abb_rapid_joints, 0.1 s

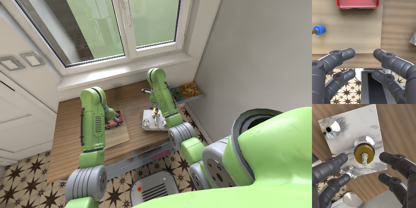R joints -3 -3 62 56 115 154 152, 528 -170 176, 0 0 -100, 84 -55 0, 46, tips 18 -31 147, 18 31 147, -18 31 147, -18 -31 147. L joints -11 -22 86 49 120 148 -139, 474 124 191, 0 0 -100, 0 -100 0, 26, tips 18 21 147, 18 -21 147, -18 -21 147, -18 21 147. Torso joints 769. Base. Camera 103 -24 807, 56 -19 -80, -32 -95 0
T_ROB_R: MoveAbsJ [-3.4,-2.6,61.6,56.1,115.1,153.8,151.7], vmax, fine, tool0;
T_ROB_R: g_MoveTo 46.1;
T_ROB_R: Set_thumb [18.4,-31.2,146.9];
T_ROB_R: Set_index [18.4,30.9,147.2];
T_ROB_R: Set_middle [-18.4,30.6,146.9];
T_ROB_R: Set_ring [-18.4,-30.7,146.9];
T_ROB_L: MoveAbsJ [-10.5,-22.4,86.3,48.9,120.1,147.7,-139.4], vmax, fine, tool0;
T_ROB_L: g_MoveTo 25.8;
T_ROB_L: Set_thumb [18.4,20.8,146.6];
T_ROB_L: Set_index [18.4,-21.0,146.5];
T_ROB_L: Set_middle [-18.4,-21.0,146.5];
T_ROB_L: Set_ring [-18.4,21.0,146.5];
Set_torso [769.1];
Set_base [0.0,0.0,0.0];

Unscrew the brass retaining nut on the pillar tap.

T_ROB_R: MoveAbsJ [-3.4,-2.3,60.9,56.4,115.5,153.4,152.0], vmax, fine, tool0;
T_ROB_R: g_MoveTo 46.3;
T_ROB_R: Set_thumb [18.5,-31.3,147.0];
T_ROB_R: Set_index [18.4,31.3,147.2];
T_ROB_R: Set_middle [-18.4,31.0,147.0];
T_ROB_R: Set_ring [-18.4,-31.1,147.0];
T_ROB_L: MoveAbsJ [-10.5,-22.3,86.2,48.9,120.1,147.7,-139.4], vmax, fine, tool0;
T_ROB_L: g_MoveTo 25.5;
T_ROB_L: Set_thumb [18.4,21.1,147.0];
T_ROB_L: Set_index [18.4,-20.6,146.9];
T_ROB_L: Set_middle [-18.4,-20.6,146.9];
T_ROB_L: Set_ring [-18.4,20.6,146.9];
Set_base [0.1,-0.1,0.0];
